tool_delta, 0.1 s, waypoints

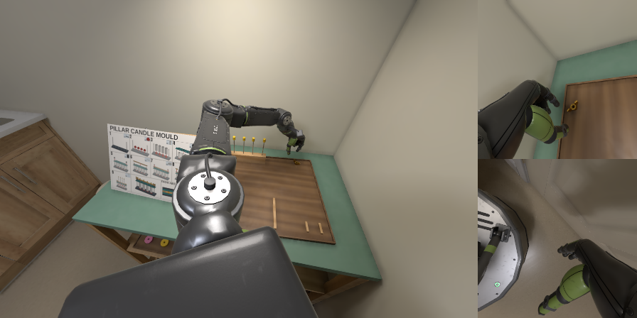R 195 989 -373, -74 67 1, 67 74 -8, 96, tips 15 -12 123, 21 106 124, 4 106 125, -13 107 122, -28 104 102. L 274 504 621, 0 100 -2, -91 -1 -41, 23, tips 15 -20 125, 15 -73 125, 6 -43 74, -10 -41 66, -22 -39 60. Base. Head 73 42. Camera 1427, 0 67 74, 100 0 0

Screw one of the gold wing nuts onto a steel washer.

R500500500500500500500t500500500i500500500r500500500 L517467547501500520499t500499500i500500500m501500500r500500499l500500500 B500500500 E498500
